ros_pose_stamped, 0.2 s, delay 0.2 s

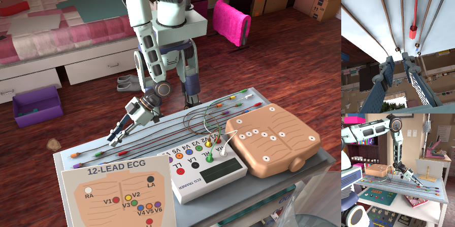R 441 -449 65, 6 -79 -61, 100 8 0, 21. Base. Camera 1157 -542 860, -65 31 -69, 43 90 0
pose: {position: {x: 0.4412, y: -0.4491, z: 0.0648}, orientation: {x: 0.608, y: 0.659, z: -0.302, w: 0.323}}
gripper: {position: 0.0213}
base: {forward: 0.0000, left: 0.0000, turn_left: 0.000}

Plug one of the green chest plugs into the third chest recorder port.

pose: {position: {x: 0.4425, y: -0.4689, z: 0.0600}, orientation: {x: 0.609, y: 0.660, z: -0.301, w: 0.322}}
base: {forward: -0.0001, left: 0.0000, turn_left: 0.000}
